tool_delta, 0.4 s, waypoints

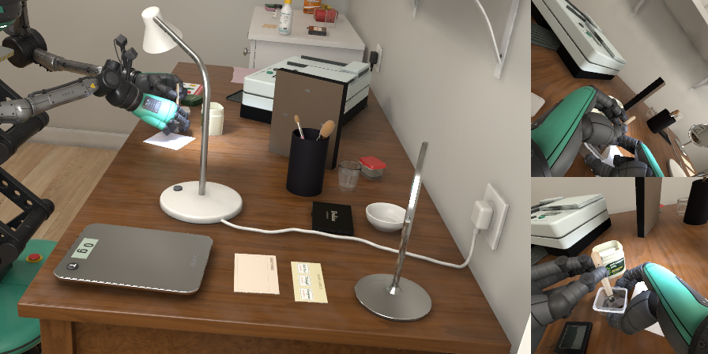R -189 510 1434, 23 70 67, 95 -2 -30, 32, tips 15 21 124, 24 67 125, 7 68 125, -10 43 56, -22 42 51. L -188 433 1451, 53 10 -84, -85 1 -53, 0, tips 14 -42 124, 23 -53 125, 5 -54 125, -11 -43 56, -22 -42 51. Base. Camera 529, 4 41 91, 100 -9 0

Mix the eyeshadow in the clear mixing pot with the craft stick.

R500500500500500500485t501521495i499490497m499490497r500499501l500500500 L500500500500500500500t501484494i499507497m500507496r500500500l500500500 B500500500
